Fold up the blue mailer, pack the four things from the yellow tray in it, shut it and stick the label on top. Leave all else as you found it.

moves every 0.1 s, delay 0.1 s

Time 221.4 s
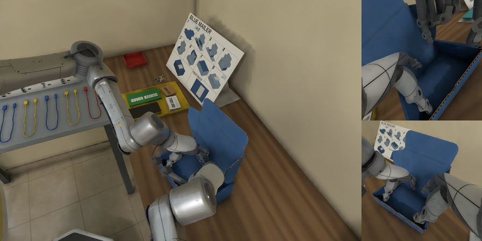C547 R508664341479595523570498572045t512509634i516594636m507547580r489544571e500625223 L501675363502600499403502477104t508513632i526389635m507386635r489456571e416610424

R502512521488493487500 L485472527489502499500
R501517521488493487500 L477484540484503498500
R499524519489494488500e504504534 L472491547482503497500
R499533512493496492500 L470496549481503497500
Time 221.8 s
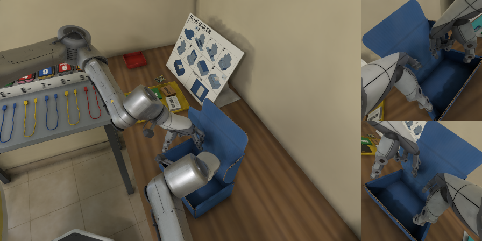C547 R510671348495600505562499579050t511505634i516597635m507547580r489544571e503625238 L495665374504598482402500480104t509510633i526389635m507387635r489456571e396605438

R498540504 L470498547480503497500e437488525
R498542499 L472499545480503497500e447482518
R499540498 L474498546480502497500e456473513
R500532498 L481498542481499497500
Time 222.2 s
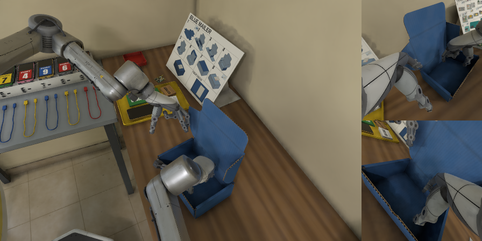C547 R510687350500600500560500580050t511506634i516597635m507547580r489544571e500634240 L483663393507589456401499484104t509510633i526389635m507387635r489456571e372598446

R500523499 L491499534482495496500
R500518499 L504500523484491496500
R499520498500500500500 L515501515486488496500
R499521497i501500500 L522503508486487496500
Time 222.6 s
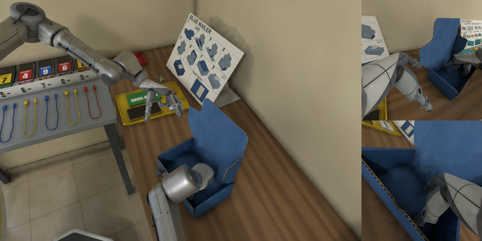C547 R510694351500600500559500581052t511503634i515596635m507547580r489544571e498637241 L482662405517575436403501476104t509510633i526389635m507387635r489456571e368596447

Rt500503500 L524504503486487497500
R499521497t501504501 L523505493487491497500
L520504482489495496500
R498521496t501506501i502501501 L514502484493498497500
